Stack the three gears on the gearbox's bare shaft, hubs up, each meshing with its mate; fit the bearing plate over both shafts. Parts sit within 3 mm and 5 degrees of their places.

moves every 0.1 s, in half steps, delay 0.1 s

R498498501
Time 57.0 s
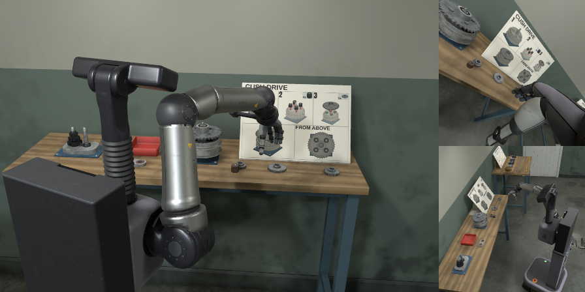C523 R538624547500600500546500589080t513490603i518589604m503590605r489590602e478573472

hold
Ri501500500r500491501
Rm501500500r500464495
Ri502500500m502500500r502447473
Rr502457456
Rr502481464
Rr501496482
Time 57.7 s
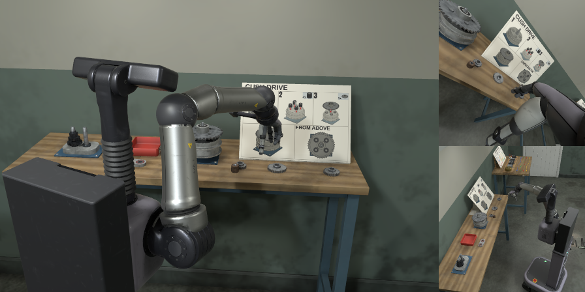C523 R538624547500600500546500589080t513490603i520589604m505590605r491537577e478573472

Rr500499494
Rr500500495
R498500499
R494504500499496502500
R487512499493490506500
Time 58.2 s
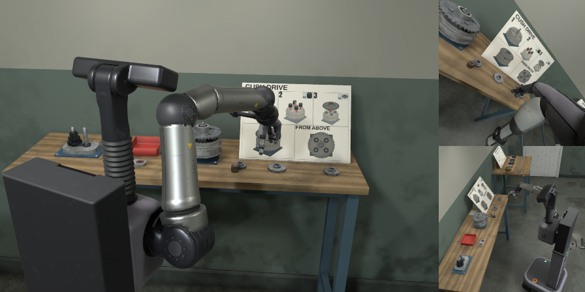C523 R538624547500600500546500589080t513489603i520589604m505590605r491533556e478573472

R482520501488482509500e533496493
R473526499485474512500e548494487
R466528497481466515500e563494481
R459526493482458517500e575496478
R458522489481452520500e588500474
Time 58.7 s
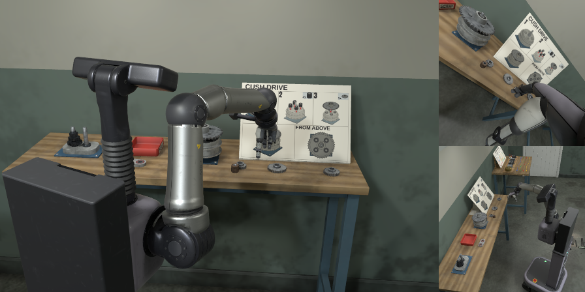C523 R534628547494599492534510594080t513489603i520589604m505590605r491533556e485572471

R458514484482446519500e599506469
R465504477484440519500e610514464
R474490472490438515500e617522458
R489476466495438514500e620534453
R509464458502442508500e621544448
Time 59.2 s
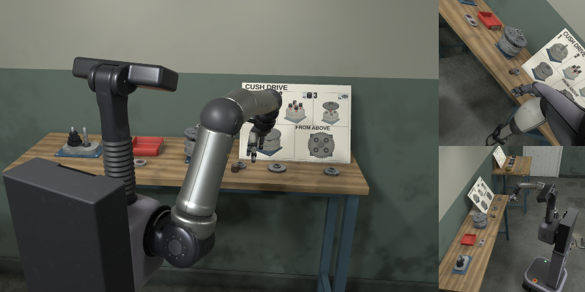C523 R526631543487596477498523597080t513489603i520589604m505590605r491533556e505573464

R532456452507446504500e619556443
R555450443513454501500e616568439
R578450437518462497500e609578437
R598452428521472494500e600586433
R614460417523482492500e587592433
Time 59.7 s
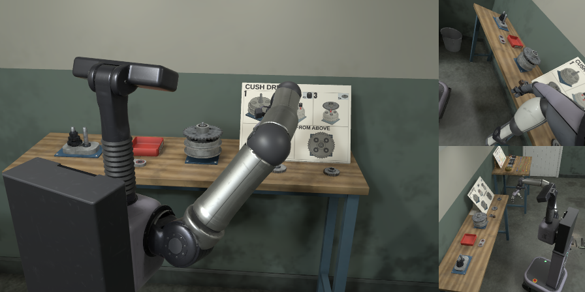C523 R533622533494597477458518589080t513489603i520589604m505590605r491533556e529585452

R624470406522494490500e575596432
R628482399520502490500e563598433
R628492392517510493500e549596437
R621504388513516494500e538592442
R611514389512518497500e529584448
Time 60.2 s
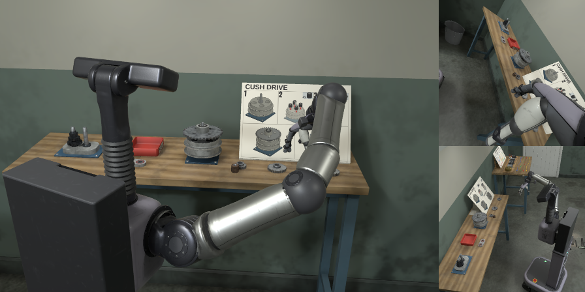C523 R558617514500600493454507588080t513489603i520589604m505590605r491533556e545604438

R595522393508520498500e520576451
R579524404506520500500e514564461
R561524419504518501500
R543520438502514501500
R528514457
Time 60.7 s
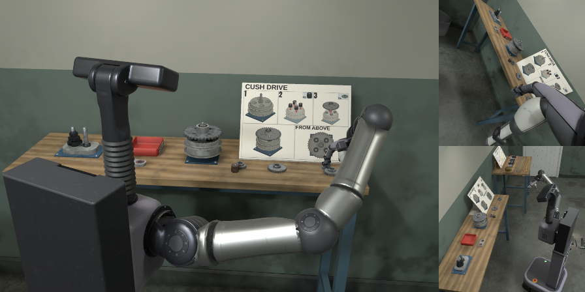C523 R578621493500600500466500594080t513489603i520589604m505590605r491533556e549620428

hold
hold
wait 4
R496498501
hold
R496498501
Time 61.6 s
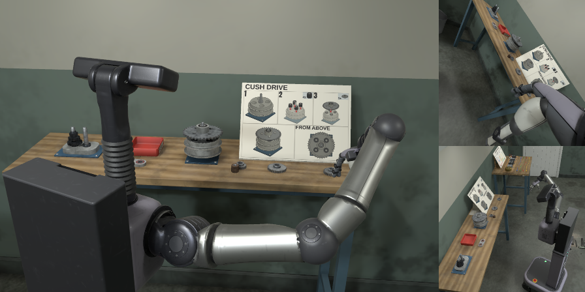C523 R582623488500600500469500595080t513489603i520589604m505590605r491533556e549623426

hold
hold
B502501502
B508505510
B518512524
B528519538
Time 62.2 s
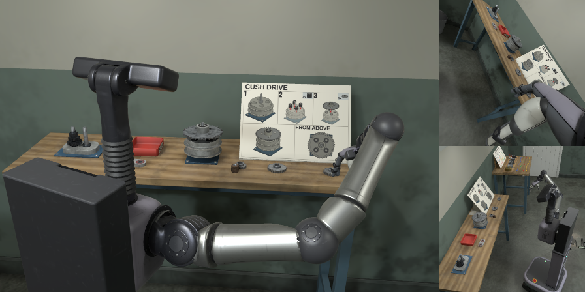C523 R581622490500600500468500595080t513489603i520589604m505590605r491533556e549623429

B537525550
B544530559
B549535567
R497498503 B551537571
B552538572
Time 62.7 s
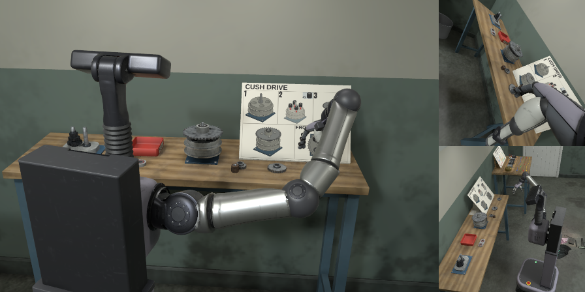C523 R567623541500600500451500587080t513489603i520589604m505590605r491533556e547623475

B551536570
B547534565
B542529558
B534524547
B525517535
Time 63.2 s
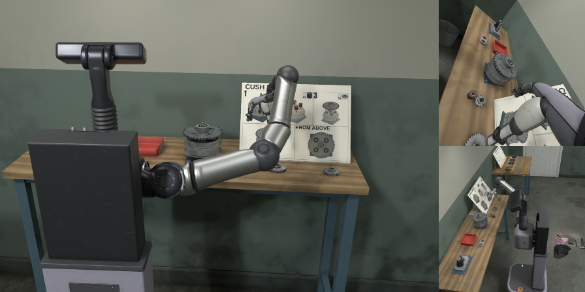C523 R533623602500600500431500572080t513489603i520589604m505590605r491533556e531623532

B515510521
hold
hold
hold
hold
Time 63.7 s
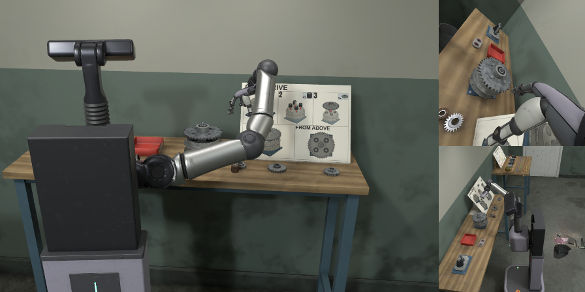C523 R522623616500600500426500567080t513489603i520589604m505590605r491533556e524623547

hold
hold
hold
R498518492500506500500t500505501i500492501m500494500
R496542486500514500500t500512501i500485501m500488500
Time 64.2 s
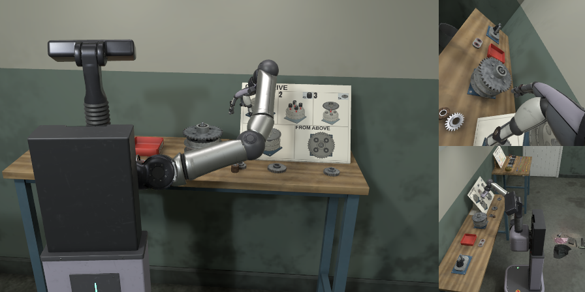C523 R522623616500600500426500567080t513490603i520589604m505589605r491533556e524623546

R496574476500526500500t500512501i500487500m500488500
R495598468500536500500t500511500i500496500m500489500e519612447
R494614462500542500500t500505500i500497500m500495500e509626433
R495622460500544500500t500503500i500497500m500499500
R496622462500540500500t500511500i500492500m500495500r500501498
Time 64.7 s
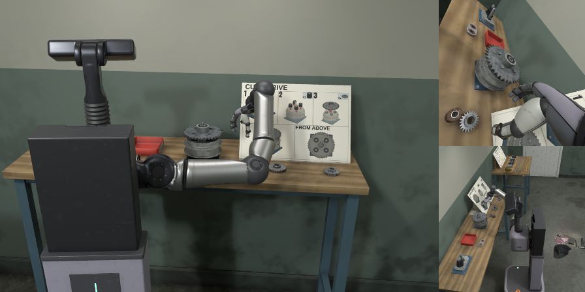C523 R521640611500600500442500581057t513504605i520574605m505574605r491533556e527640538

R495614468500534500500t500504500i500499500m500498500r500501500
R496592478500522500500t500499500i500502500m500499500
R497568488500512500500r500500501
R497540497
R498520499
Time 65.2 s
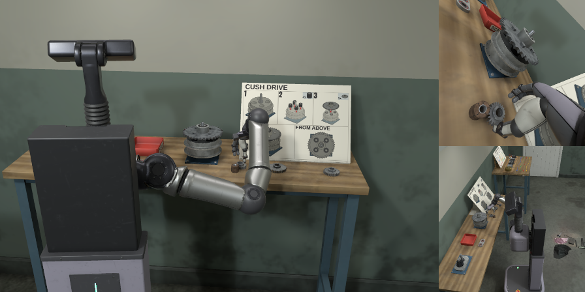C523 R521660606500600500458500591053t513507605i520573605m505572605r491534555e525658526

hold
hold
hold
R501512502
R502526501
R502534501
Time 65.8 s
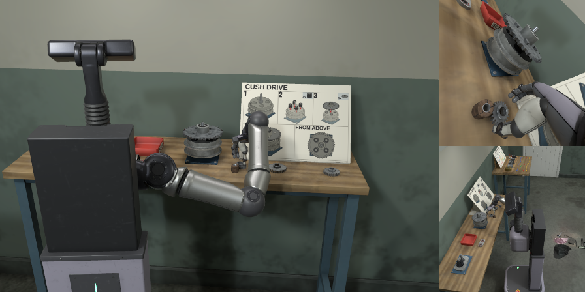C523 R521662606500600500458500591054t513506605i520573605m505573605r491534555e524659525

R500532500
R498524501
R498518501
hold
hold
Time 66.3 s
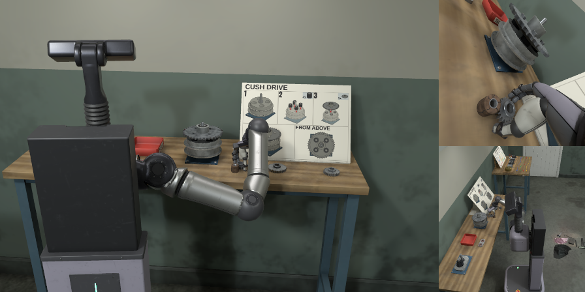C523 R521668606500600500458500591054t513506605i520573605m505572605r491534555e523662523

hold
R500506500t500508500i500492500m500492500
R500502500t500512500i500488500m500488500
Ri500488500
R499502502t501506500i500499500m500499500
Rt501511498i499499499m500500499r500500498
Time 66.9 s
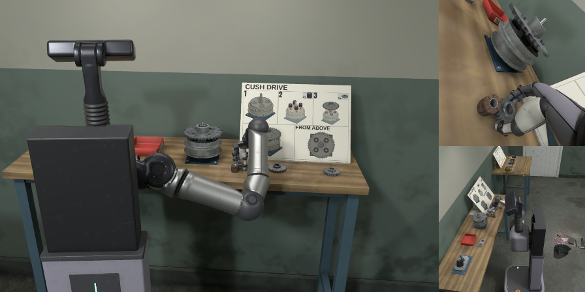C523 R521668606500600500458500591041t512511605i520565606m505564605r491534555e523661523

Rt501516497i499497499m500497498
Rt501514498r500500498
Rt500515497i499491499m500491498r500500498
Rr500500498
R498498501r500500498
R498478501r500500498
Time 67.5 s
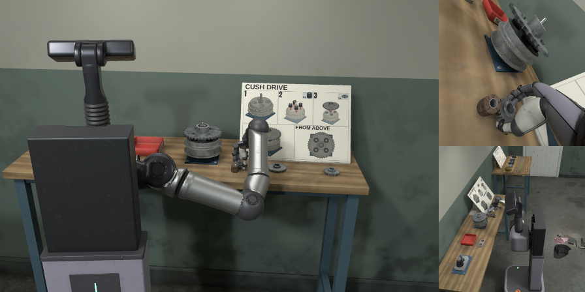C523 R521668606500600500458500591039t513513604i520565605m505565605r491534552e523661523

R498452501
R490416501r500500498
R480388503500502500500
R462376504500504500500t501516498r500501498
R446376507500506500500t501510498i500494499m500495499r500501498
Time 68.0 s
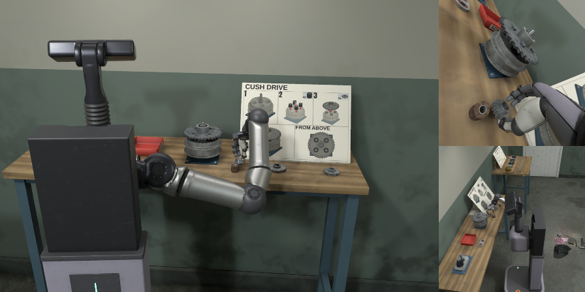C523 R520657606500600500459500591024t513523603i519559604m505559603r491534549e525656527

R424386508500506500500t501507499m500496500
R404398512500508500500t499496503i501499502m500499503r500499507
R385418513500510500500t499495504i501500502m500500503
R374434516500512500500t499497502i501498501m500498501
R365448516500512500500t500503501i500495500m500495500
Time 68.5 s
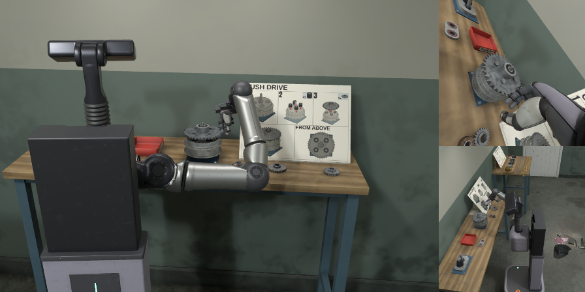C523 R505634608500600500463500593015t513527604i520555605m505555605r492534553e527642536

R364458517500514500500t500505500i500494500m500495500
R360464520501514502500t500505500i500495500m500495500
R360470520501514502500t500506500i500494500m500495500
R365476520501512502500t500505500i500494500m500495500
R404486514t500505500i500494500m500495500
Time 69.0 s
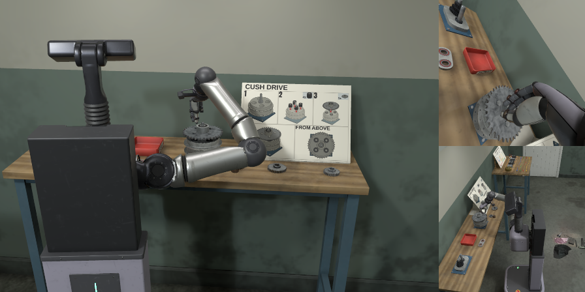C523 R480626611500600500471500596004t513532605i520548606m505549605r491534555e525625545

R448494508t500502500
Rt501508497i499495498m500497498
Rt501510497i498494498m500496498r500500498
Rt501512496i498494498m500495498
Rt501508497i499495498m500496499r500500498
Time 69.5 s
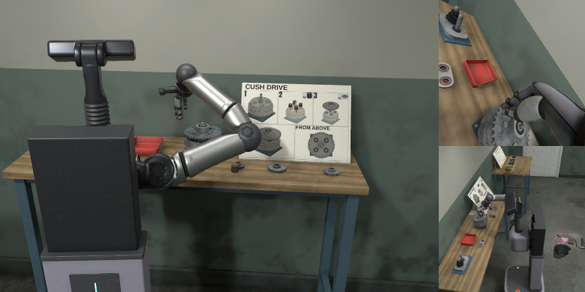C523 R466624614500600500476500597000t513537604i520542606m505543605r491534555e522618550

R516498498500498500500t500501499i500502500m500502500
R538496494500494500500t500484501i502515502m500516501r500500501
R572496491500490500500t501474501i502527501m501526501r500500502
R600498485500486500500t500471500i501528500m500521500
R620508484500484500500i499518498m500516499
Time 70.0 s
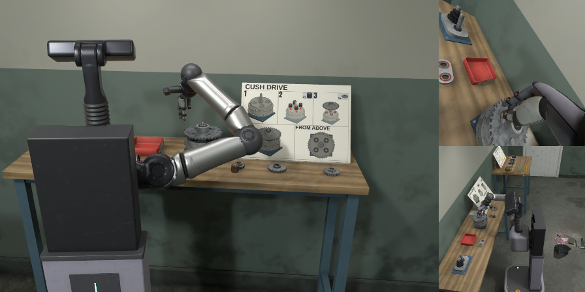C523 R471623613500600500473500596017t513525606i521553608m505557606r491534554e523621548

R630518481499482498500i498510498
R630534481499482498500
R628546482499482498500
R622560483499482498500
R614572485499480498500
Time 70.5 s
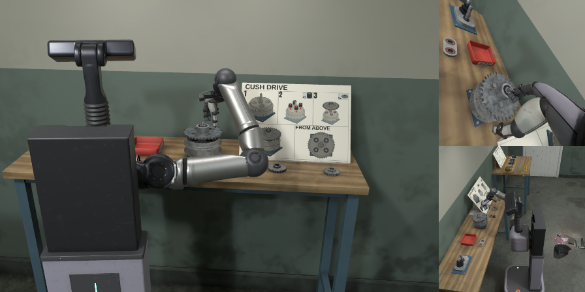C523 R497628610500600500462500592054t512506605i520573605m505573605r491534555e527635540

R600588487499482498500
R584604488499486498500
R558614491500490500500
R534618495
R514602498
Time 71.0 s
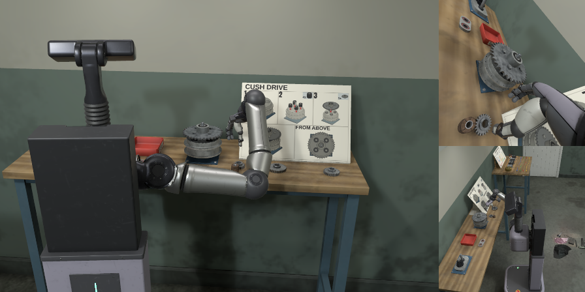C523 R517646607500600500451500587055t512505605i520573605m505573605r491534555e527650532

R504578499
R498548501
hold
R498508501
hold
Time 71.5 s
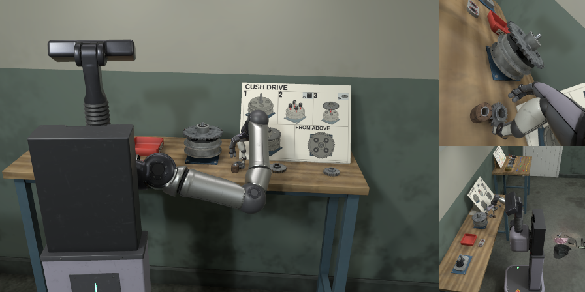C523 R519662607500600500450500587055t512505605i520573605m505573605r491534555e525657526

hold
R502512499
R506524498
R506532498
R502530499
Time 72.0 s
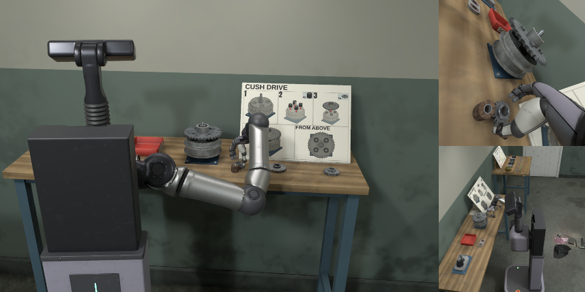C523 R520664606500600500450500587055t512505605i520573605m505573605r491534555e524658525

R500524500
R498518501
R498510501
Rt501500500
hold
Rt501501500
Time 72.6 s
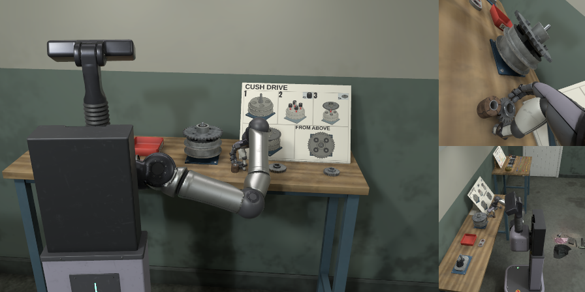C523 R520668606500600501450499587055t512505604i520573605m505573605r491534555e524660524

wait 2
R498504501t501509500i500492500m500492500
R498502501t501512500i500488500m500488500
Rt501512500
Rt501504500i500499500m500499500
Rt501509499i500499499m500500499r500500499
Rt501515498i499496499m500497499r500500498
R499502502t501515498m500495499
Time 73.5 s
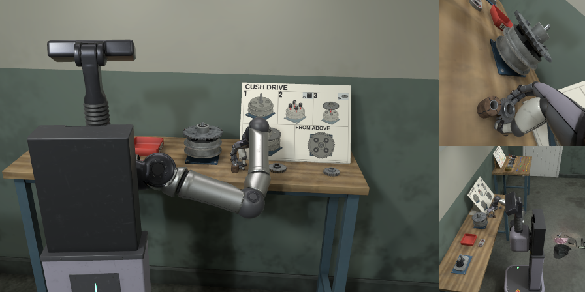C523 R520668606500600500450500587041t512512604i520566605m505565605r491534554e524660524

R499502502t501517497i499492499m500492498r500500498
Ri500491499m500491498r500500498
R499498502r500500498
R498478501r500500498
R496452501i499493499r500500498
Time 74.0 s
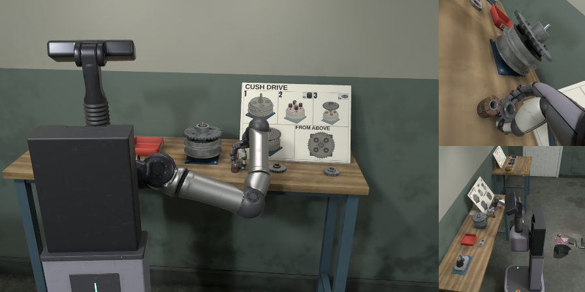C523 R520668606500600500450500587037t513514604i521563605m505564605r491534551e524660524

R490416501t500511499i499496500m500494499r500500498
R482390503r500501498
R466376505499502498500t500512498i499495499m500493498r500501498
R446374507499506498500t500514498i499493499m500492498r500501498
R424384508500510500500t501516497m500491498
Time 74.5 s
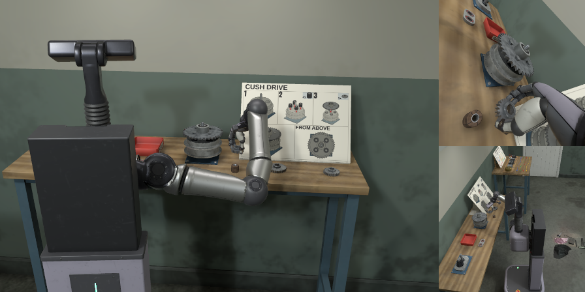C523 R517649607500600500451500587038t513513605i520564605m505565605r491535548e526652529

R403396510500512500500r500501499
R387416512500512500500
R375432513500514500500
R367448515500514500500
R364456517501514502500
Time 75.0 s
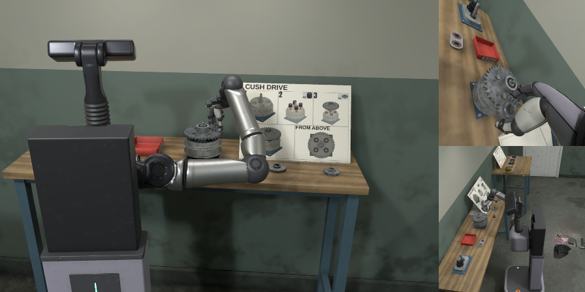C523 R496631609501600500459501591037t513514604i520564605m505565605r491536547e527638538

R362464519501516502500
R360468520501516502500
R361474521500516500500
R359480524500516500500
R360486526500516500500
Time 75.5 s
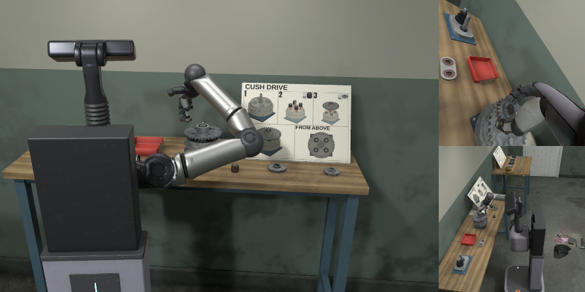C523 R468624613501600499469501595038t513514604i520564605m505565605r491536547e524621548

R358490526502516501500
R358494528502516501500
R358498528502514501500
R359500530501514502500e404424566
R360504532501516502500e394432566
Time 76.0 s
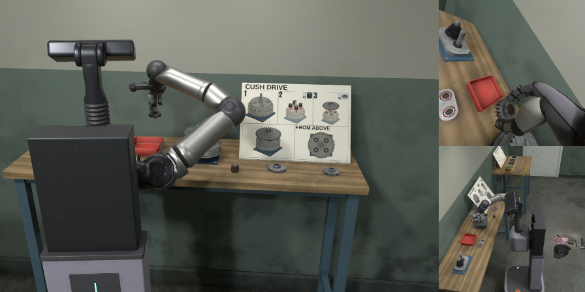C523 R442622619501600500479500598038t513514604i520564605m505565605r491536547e510601560

R360508532500516500500e384442563
R360512534500516500500e377450558
R362518535502516499500e372462554
R365524537502516501500e369474550
R365530539502516501500e365486545
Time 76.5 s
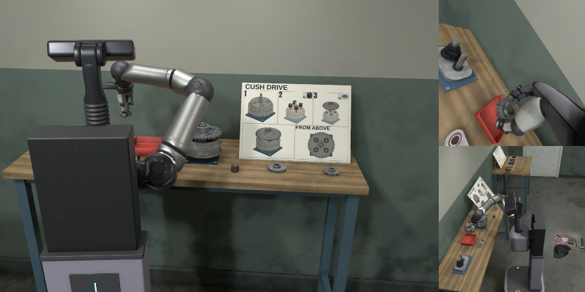C523 R411625627501600499491501600038t513514604i520564605m505565605r491536547e486589573

R367534538501516502500e362498542
R368538540500514500500e359510537
R370540542502514499500e357522531
R374540541502514499500e359534524
R384538538502514501500e368542517
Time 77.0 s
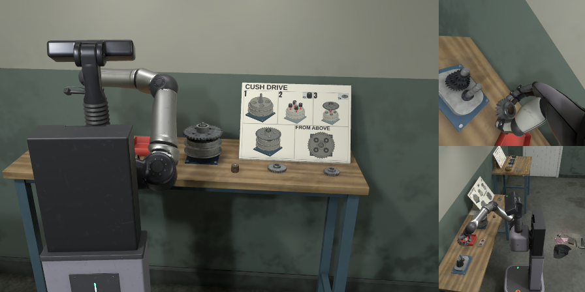C523 R384632635501600499502501600037t513514604i520564605m505565605r491536547e457589582

R412536528502510501500
R443534518502508501500
R474524509
R488512503
hold
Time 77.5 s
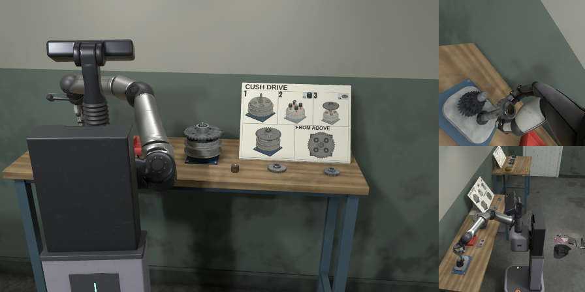C523 R369639640500600500509500600037t513514604i520564605m505565605r491536547e437596584

hold
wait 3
R503498497
hold
hold
hold
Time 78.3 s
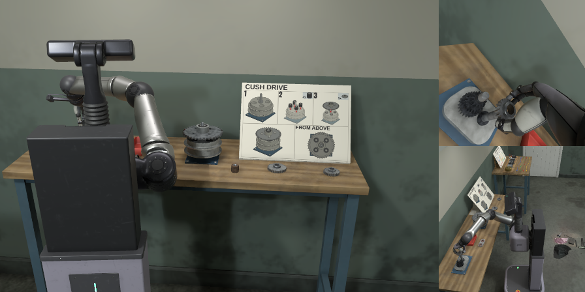C523 R369640640500600500509500600037t513514604i520564605m505565605r491536547e437596585

hold
R503504497
R503510495
R503516495
R501518498
R501526498
R499534498
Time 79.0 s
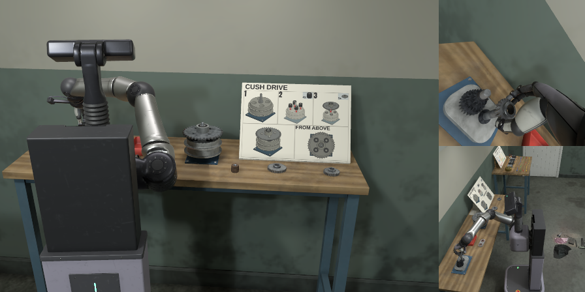C523 R370642639500600500509500600037t513514604i520564605m505565605r491536547e438596585

R501544498
R502550499e504516514
R502552499
R501552498
R501542498
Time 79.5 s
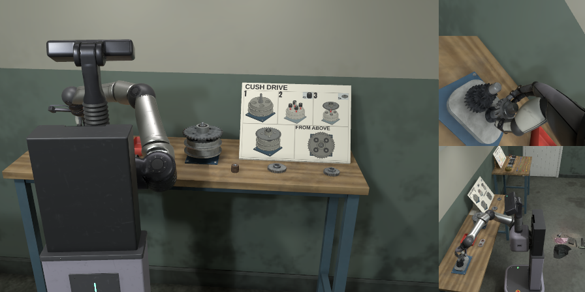C523 R370651639500600500509500600037t514514604i520564605m506565605r491536547e438598587

R501534498
R502528499
R501522498
R501514498
hold
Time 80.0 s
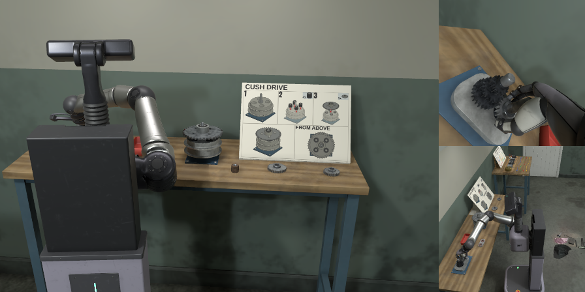C523 R370658639500600500509500600037t514514605i520564605m506564605r491536547e438600588

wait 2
Rt499508499i499496499m500496499
R502498499t500499500i500499500m500499500
R502496499t500498500i500501500m500501500
R501492498t500499500
R501474498t500499500i500502500m500502500
R501448498t499498500i500503500m500503500
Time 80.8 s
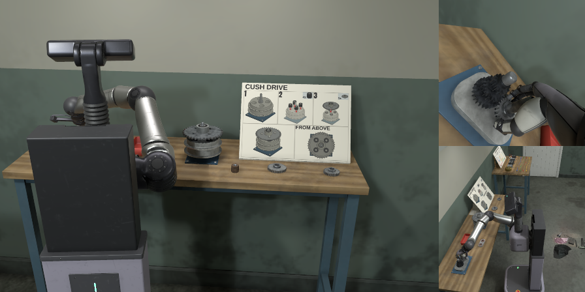C523 R370659639500600500509500600041t514512605i521565606m506566605r491536547e438600588

R508416498501502502500t499489500i499513500m500512500r500499503e511478489
R519396495t499488500i499513500m500512500r500498505e521470484
R553400490500508500500t499491500r500498506e549460482
R588418480500512500500i500503500r500499505e577454479
R615440475500516500500e599454477
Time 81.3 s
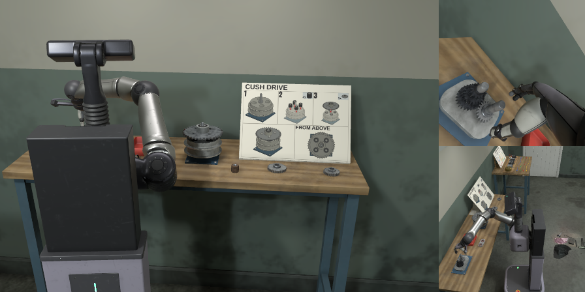C523 R373644639500600500510500599065t513501605i520579606m506578605r491534552e441595585

R629454473500518500500r500500502e610458472
R633460472500518500500e611466468
R635462471498520499500e612474463
R635464471498520499500e609482460
R636464473498520499500e608488456
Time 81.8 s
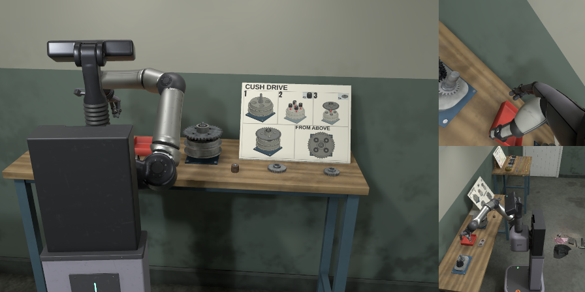C523 R401633633499600501524500597067t513499605i520580606m506579605r491534555e464587579

R636464473499518498500e605496453
R636464473499518498500e604504449
R635466471499520498500e600512448
R635470471500520500500
R635474471500520500500
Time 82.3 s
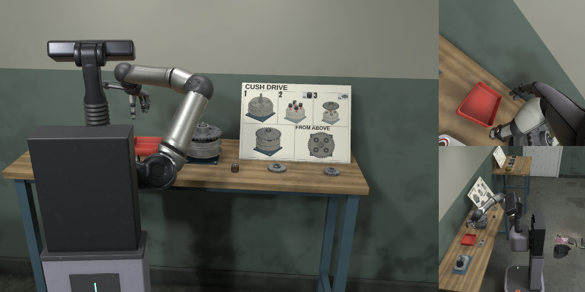C523 R430625628500600500537500593067t513499605i520580606m506579605r491534555e486586570

R636478473498520499500
R636484473498518499500e585542448
R636490473498518499500e583552448
R638498473499520498500e581562449
R637502471499520498500e577574456
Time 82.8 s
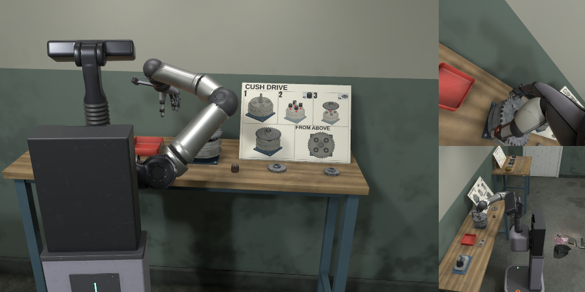C523 R455622623499600500548500588067t513499605i520580606m506579605r491534555e505593558

R635504471499520498500e572584462
R636506473499518498500e565590464
R638506473499518498500e557594466
R638508473499520498500e548596470
R638508473499520498500e540594472
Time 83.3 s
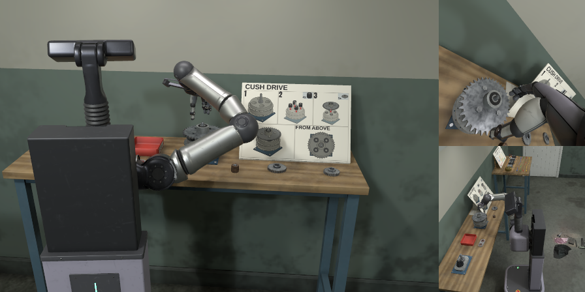C523 R487623617499600500560500580067t513499605i520580606m506579605r491534555e519610549

R638508473499520498500e531586471
R640508472499520498500e524578473
R640510472499520498500
R640514472499520498500
R638518473499520498500
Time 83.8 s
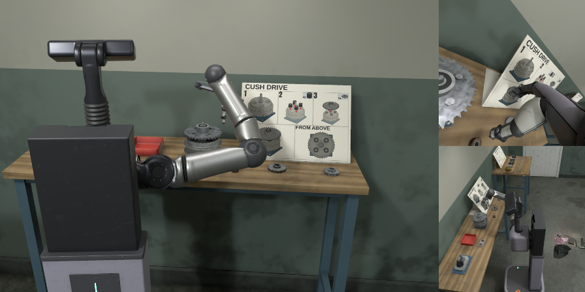C523 R515625611499600500570500571067t513499605i520580606m506579605r491534555e526628544

R636522473499520498500
R636528473499520498500
R634534474499520498500
R632540474499520498500e503534474
R632546474499520498500
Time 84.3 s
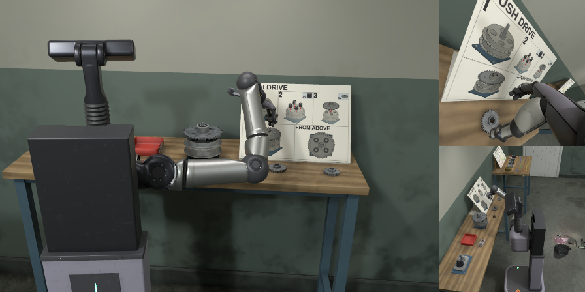C523 R544630606499600500579500561067t513499605i520579606m506579605r491534555e527639538

R630550475499520498500
R630550475499518498500
R628552475501518498500
R628552475501518498500
R628552475501520498500
